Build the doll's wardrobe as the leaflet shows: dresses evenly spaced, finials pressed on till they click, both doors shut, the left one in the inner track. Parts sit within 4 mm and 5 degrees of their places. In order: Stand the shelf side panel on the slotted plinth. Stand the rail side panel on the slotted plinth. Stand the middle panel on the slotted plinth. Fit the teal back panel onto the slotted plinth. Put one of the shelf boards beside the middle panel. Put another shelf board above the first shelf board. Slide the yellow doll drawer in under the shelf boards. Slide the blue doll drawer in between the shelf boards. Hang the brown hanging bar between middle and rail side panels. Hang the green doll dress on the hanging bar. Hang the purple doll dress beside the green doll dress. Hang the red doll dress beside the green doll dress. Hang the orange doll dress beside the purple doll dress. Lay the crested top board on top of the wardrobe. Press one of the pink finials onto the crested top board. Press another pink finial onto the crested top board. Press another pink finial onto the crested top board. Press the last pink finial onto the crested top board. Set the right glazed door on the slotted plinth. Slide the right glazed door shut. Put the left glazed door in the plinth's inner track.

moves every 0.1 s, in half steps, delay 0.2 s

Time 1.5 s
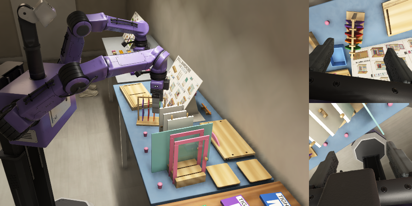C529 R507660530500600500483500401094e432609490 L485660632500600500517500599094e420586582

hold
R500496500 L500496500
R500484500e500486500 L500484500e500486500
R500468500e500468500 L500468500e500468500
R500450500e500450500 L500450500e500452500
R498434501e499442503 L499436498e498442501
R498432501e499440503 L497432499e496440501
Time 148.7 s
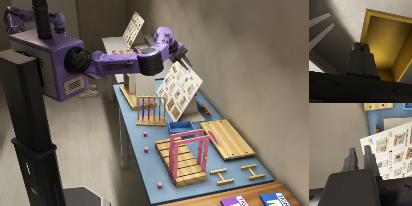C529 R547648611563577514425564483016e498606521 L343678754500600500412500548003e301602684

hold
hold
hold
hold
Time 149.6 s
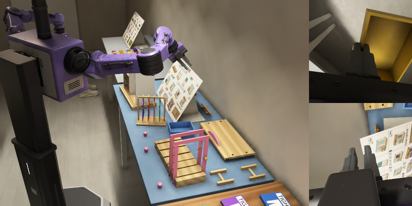C529 R547648612563577514425564483016e499606521 L343678753500600500414500551003e301602684

L600554433500578500500
L607558428500584500500e538510519
L609558428500586500500e545514521
L610558425500586500500
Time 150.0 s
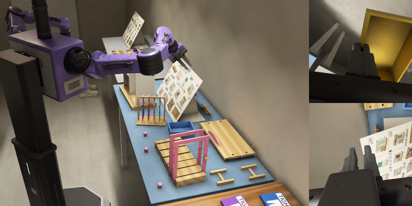C529 R547648612563577514425564483016e498606521 L356685746500600500435500576003e304602685

L608558426500586500500
L607560424499586498500
L609560423499586498500
L608560419499586498500e576522519
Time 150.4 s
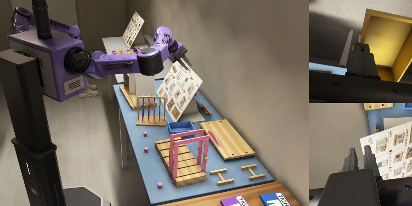C529 R547648612563577514425564483016e498606521 L373694735499600500476500597003e312604689

L609560417500586500500e577530516
L608560413500586500500
L607560411500586500500
L606560414499584498500
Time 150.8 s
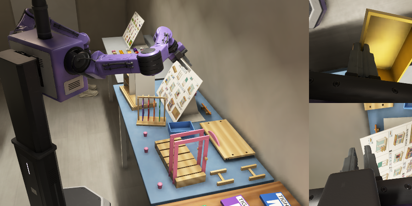C529 R547648612563577514425564483016e498606521 L390704723499600500523500597003e324607692

L605560418499584498500
L607558430499584498500e595552493
L605554443499584498500e594558490
L599548462500574500500e587556481
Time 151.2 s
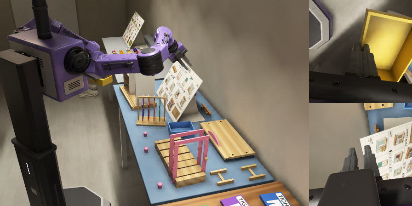C529 R547648612563577514425564483016e498606521 L406713710499600500564501577003e339612693

L590540480502562499500e582556479
L577532495502542499500e568546477
L565524505501526497500
L543514509
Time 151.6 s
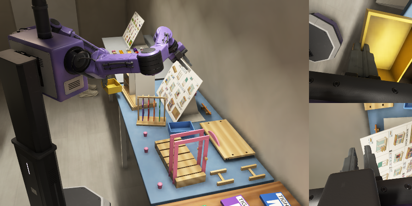C529 R547648612563577514425564483016e499606521 L422721703499600500590501544003e353621691

hold
hold
hold
L501498502
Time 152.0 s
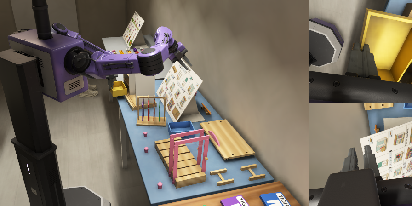C529 R547648612563577514425564483016e498606521 L431725703499600500594501534003e360626689

hold
hold
L501498504
L504498505
L513498508
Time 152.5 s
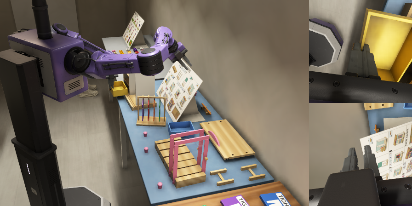C529 R547648612563577514425564483016e499606521 L431725704500600500594500534003e361626689

L523498511
L534498512499500498500
L541500514
L543500515
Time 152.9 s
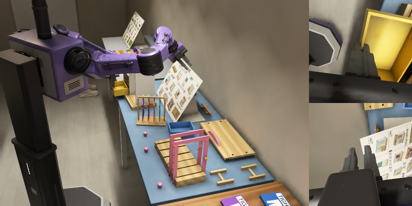C529 R547648612563577514425564483016e499606521 L433724705500600500594500534003e362627688

L545500514
L543498515
L538500513
L527502510
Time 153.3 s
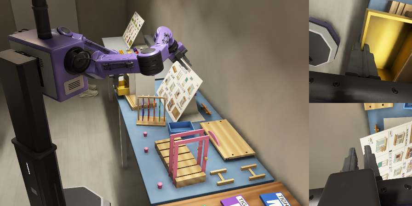C529 R547648612563577514425564483016e499606521 L440724708500600499594500534003e368630685

L515506506
hold
hold
L500500500
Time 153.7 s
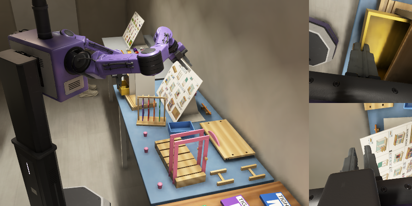C529 R547648612563577514425564483016e499606521 L444725709500600500594500534003e373633681

hold
hold
L500500500498500501511
hold
hold
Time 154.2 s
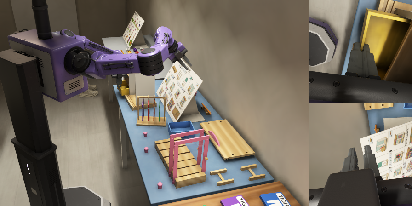C529 R547648612563577514425564483016e499606521 L444725709500600500594500534003e374634681

L500500500500500500500
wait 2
L500484500
L497468499
L488458496
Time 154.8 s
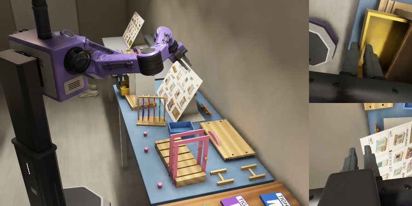C529 R547648612563577514425564483016e499606521 L444725709500600499594500534014e374634680

L474462492
L459476486501500497500e447464537
L451492485503500491493e427466541
L458508489508500478500e421478541
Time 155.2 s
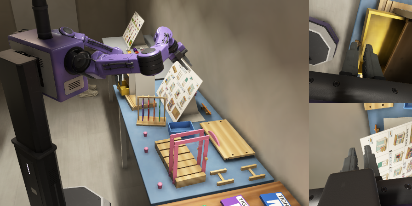C529 R547648612563577514425564483016e499606521 L443720709500600500594500534014e371629683

L472520493511500465500
L486530496518498447500
L493536498523500435500
L495536497523500431500e406518523
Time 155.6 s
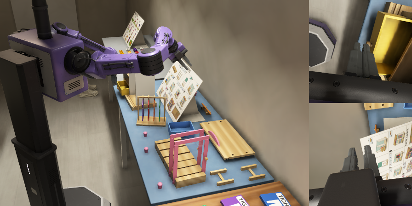C529 R547648612563577514425564483016e499606521 L436720707509600504594490534005e360625689

L497536492519502432500e406548515
L499530490518502439500e400584504
L500524494514502449500e403598493
L507516502513500462500e430584488
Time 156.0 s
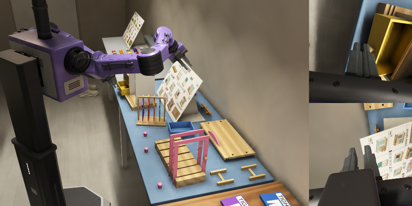C529 R547648611563577514425564483016e499606521 L435726707541590516584456531005e346626693

L519510513509500476500
L535506518506500485500
L546504518
L550502517
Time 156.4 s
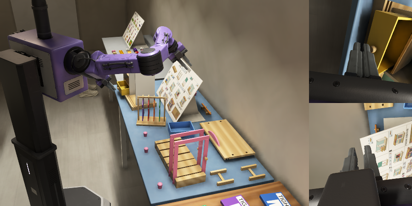C529 R547648612563577514425564483016e499606521 L436729706561576522572436526005e334639692

L551500519
L551500519
L551498519
L548500518
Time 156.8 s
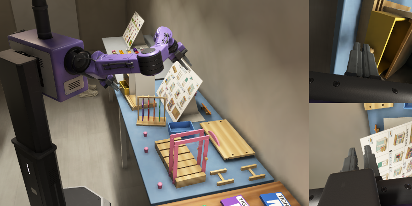C529 R547648612563577514425564483016e499606521 L443730709563574522570433525005e340640691

L547498516
L535500511
L523498507
hold
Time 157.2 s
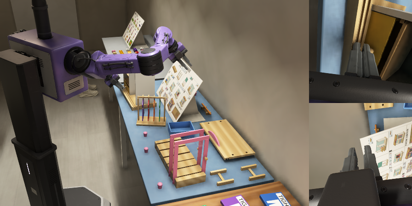C529 R547648612563577514425564483016e499606521 L451730712563574522570433525005e350639690

hold
hold
hold
L484494495
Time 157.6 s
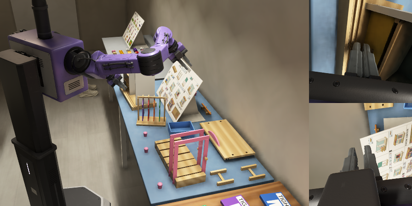C529 R547648612563577514425564483016e499606521 L454730713563574523570433525005e353638689

L463486489501502502500
L427466484508510510500
L399446483513522519500
L377424486521536531500e417384528
L367408492524548539500e429348515
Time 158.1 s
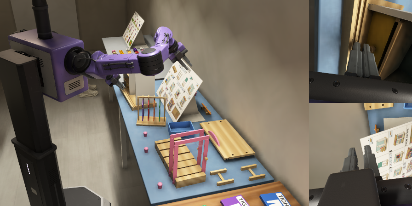C529 R547648612563577514425564483016e499606521 L450728712562575522571434524005e348637691

L365396499525556544500e435336503
L363390508524558545500e430338488
L365386512522560545500e416366478
L365384514517562545500e397402471
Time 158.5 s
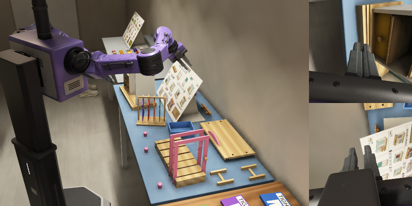C529 R547648612563577514425564483016e499606521 L431715710553582519584446500005e336617694

L368384509515566544500e385436467
L367384507510568543500e380460462
L369382506508570542500e383476459
L367382507505570540500e390488457
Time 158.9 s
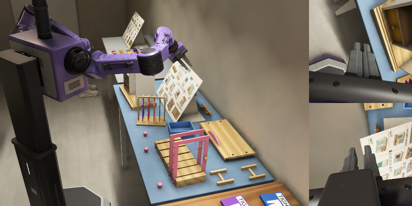C529 R547648612563577514425564483016e499606521 L410697712538591515589469467005e321599690

L367382507503572539500e401496455
L368382509501572540500e414502457
L372386507498570537500
L378392507495566535500
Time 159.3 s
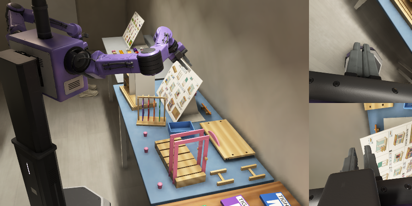C529 R547648612563577514425564483016e499606521 L390679713522597508576488436005e303597683

L399410507494554527500
L424432507494542521500e471508482
L453458503496526514500e485508492
hold
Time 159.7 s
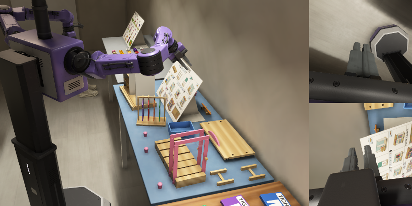C529 R547648612563577514425564483016e499606521 L371662714506600502550499413005e292598677

hold
hold
hold
hold
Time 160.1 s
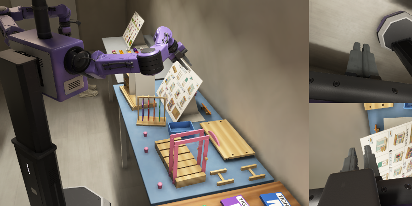C529 R547648612563577514425564483016e499606521 L365657715501600500540500408005e290600676

hold
R503500503499494496500
R508498510497486492500
R513496519495474485500
R518494530492462477500
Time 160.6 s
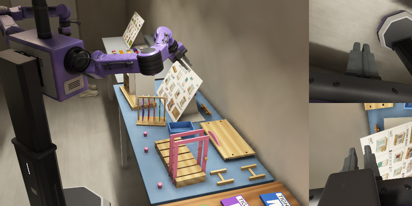C529 R547648612563576515426565482016e499606521 L365657715500600500540500408005e290599676

R522490539492450469500
R523486549488438460500e498532482
R521480556483428449500e497538478
R517474562479420437500 L500500500
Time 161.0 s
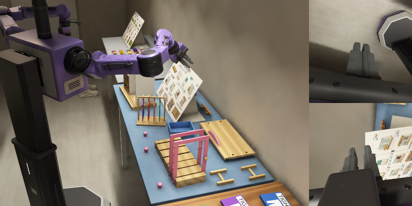C529 R550647616568569526440572465016e498607520 L365657715500600500540500408005e290599676

R514468567473414425500
R512466572469412413500
R508468575462410401500
R503482577455410391500e502518499
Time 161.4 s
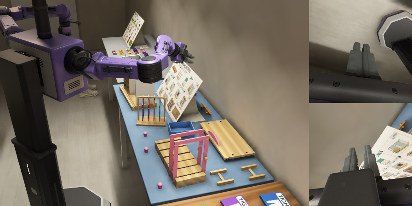C529 R553643626572550549486579440016e498612517 L365657715500600500540500408005e290599676

R492502577443406382500e504514507
R476536573434402379500
R457574565425398378500
R440616548417394380500
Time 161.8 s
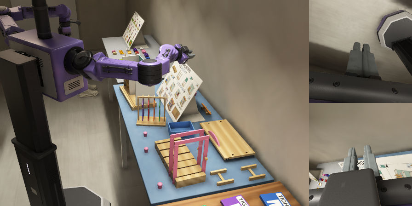C529 R554640638563524574557550435016e498615517 L365657715500600500540500408005e290600676

R427658520411388386500
R423694486405386395500
R430718448402384402500e513512525
R442728408399386414500e511512526
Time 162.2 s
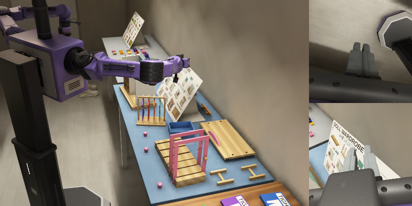C529 R545657646531529590594476476016e500615520 L365657715500600500540500408005e290600676

R457726373399388424500e510514524
R475712344399394437500e508508523
R492688327402402447500e510512524
R507656320408410457500e508508523
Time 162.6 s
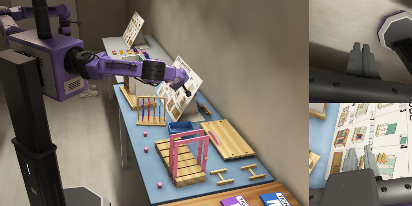C529 R536692632501567574564442551016e501617524 L365657715500600500540500408005e290599676

R518624323415420465500e507508521
R527594335423432473500e506506519
R527568356434444480500e506506517
R526546384446456484500e504504513
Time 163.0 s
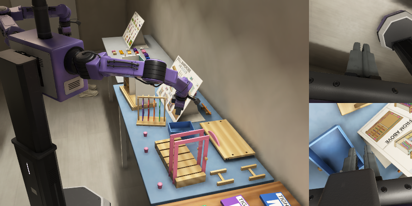C529 R537717605495594533516468594016e502618527 L365657715500600500540500408005e290599676

R520528415459468491500e504504511
R514514447475480494500
hold
R503502491
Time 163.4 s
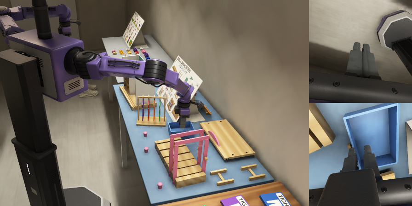C529 R541724587499600504490496599016e503619529 L365657715500600500540500408005e290600676

hold
hold
R500500500500500500506
hold
hold
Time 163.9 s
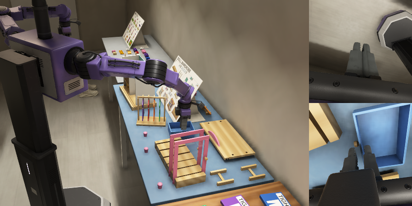C529 R542725585500600500487500599016e503620530 L365657715500600500540500408005e290600676

hold
R498514501
R498530501
R498544501
R500546500
